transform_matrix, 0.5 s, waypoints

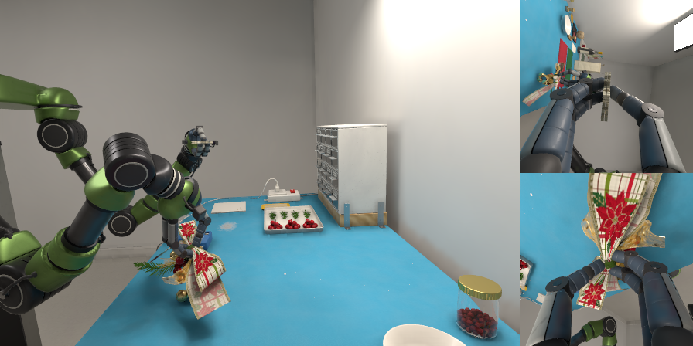R 637 -222 119, 4 27 -96, -67 -71 -23, 5, tips 0 -10 142, 12 14 146, -12 10 145. L 610 100 322, 45 -89 2, 3 4 100, 1, tips 0 9 144, 12 -8 146, -12 -8 145. Camera 808 -790 364, -3 99 -17, 100 2 -6
right matrix: 0.742 -0.669 0.044 0.637 -0.654 -0.708 0.267 -0.222 -0.148 -0.227 -0.963 0.119; gripper: 0.005; thumb: 0.000 -0.010 0.142; index: 0.012 0.014 0.146; middle: -0.012 0.010 0.145
left matrix: 0.892 0.030 0.451 0.610 0.450 0.035 -0.893 0.100 -0.043 0.999 0.018 0.322; gripper: 0.001; thumb: 0.000 0.009 0.144; index: 0.012 -0.008 0.146; middle: -0.012 -0.008 0.145

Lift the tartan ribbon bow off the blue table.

right matrix: 0.892 -0.394 0.220 0.645 -0.447 -0.835 0.319 -0.196 0.058 -0.383 -0.922 0.157; gripper: 0.000; thumb: 0.000 0.014 0.129; index: 0.012 -0.010 0.135; middle: -0.012 -0.009 0.136
left matrix: 0.895 0.030 0.445 0.610 0.444 0.029 -0.896 0.100 -0.040 0.999 0.013 0.322; thumb: 0.000 -0.015 0.131; index: 0.012 0.017 0.130; middle: -0.012 0.016 0.131
